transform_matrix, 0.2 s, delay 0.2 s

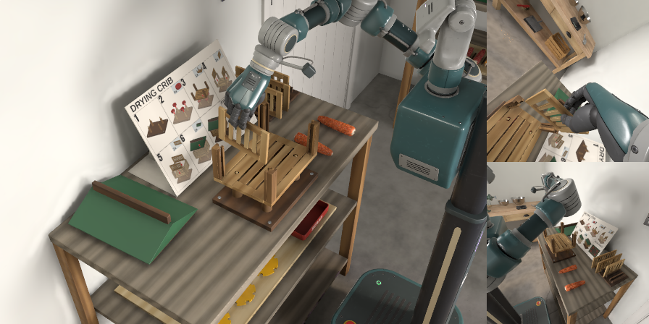R 412 316 1156, 25 -4 -97, -4 100 -5, 4, tips 16 39 124, 21 58 124, 4 57 122, -10 40 66, -22 39 60. Base. Camera -251 1228 2063, 43 -59 -68, -81 -58 -2
matrix: -0.968 -0.043 0.247 0.412 -0.054 0.998 -0.037 0.316 -0.245 -0.049 -0.968 1.156; gripper: 0.004; thumb: 0.016 0.039 0.124; index: 0.021 0.058 0.124; middle: 0.004 0.057 0.122; ring: -0.010 0.040 0.066; little: -0.022 0.039 0.060
base: 0.000 0.000 0.000

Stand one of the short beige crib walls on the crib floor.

matrix: -0.968 -0.043 0.246 0.412 -0.052 0.998 -0.031 0.317 -0.245 -0.043 -0.969 1.147; gripper: 0.000; thumb: 0.016 0.049 0.121; index: 0.020 0.054 0.123; middle: 0.004 0.053 0.120; ring: -0.010 0.041 0.066; little: -0.021 0.039 0.059
